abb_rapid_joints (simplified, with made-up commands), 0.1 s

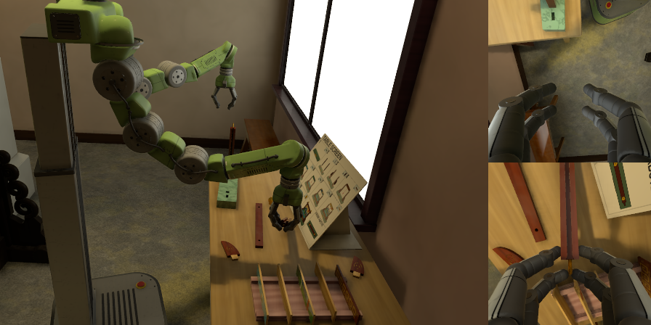R joints 20 22 22 63 128 137 142, 564 -371 118, 1 -1 -100, 83 -56 1, 19, tips 18 -17 147, 18 18 147, -18 10 144, -18 -10 144. L joints 24 29 60 21 124 143 78, 583 422 268, 0 0 -100, -93 36 0, 37, tips 18 27 146, 18 -27 147, -18 -27 147, -18 27 147. Torso joints 725. Base. Camera 37 -1317 842, 33 84 -43, 94 -32 8
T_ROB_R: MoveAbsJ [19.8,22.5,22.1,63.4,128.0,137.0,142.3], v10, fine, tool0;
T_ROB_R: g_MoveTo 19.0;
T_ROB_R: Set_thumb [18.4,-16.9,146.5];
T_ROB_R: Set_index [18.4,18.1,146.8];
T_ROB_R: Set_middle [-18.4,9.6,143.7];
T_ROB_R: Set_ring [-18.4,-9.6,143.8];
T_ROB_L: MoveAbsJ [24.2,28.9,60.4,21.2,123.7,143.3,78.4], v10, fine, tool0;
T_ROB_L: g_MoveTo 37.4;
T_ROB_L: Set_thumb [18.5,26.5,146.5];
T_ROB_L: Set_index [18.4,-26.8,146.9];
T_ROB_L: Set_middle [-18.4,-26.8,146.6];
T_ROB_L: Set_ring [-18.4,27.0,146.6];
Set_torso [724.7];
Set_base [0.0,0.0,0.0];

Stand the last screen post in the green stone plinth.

T_ROB_R: MoveAbsJ [16.7,24.1,26.6,61.2,121.8,145.4,139.0], v300, fine, tool0;
T_ROB_R: g_MoveTo 3.8;
T_ROB_R: Set_thumb [18.4,-11.6,144.5];
T_ROB_R: Set_index [18.4,9.9,144.5];
T_ROB_R: Set_middle [-18.4,10.3,144.8];
T_ROB_R: Set_ring [-18.4,-10.3,144.8];
T_ROB_L: g_MoveTo 37.6;
T_ROB_L: Set_thumb [18.5,26.7,146.5];
T_ROB_L: Set_index [18.4,-26.8,147.0];
T_ROB_L: Set_middle [-18.4,-26.9,146.9];
T_ROB_L: Set_ring [-18.4,27.3,146.7];
Set_base [0.0,-0.1,0.0];
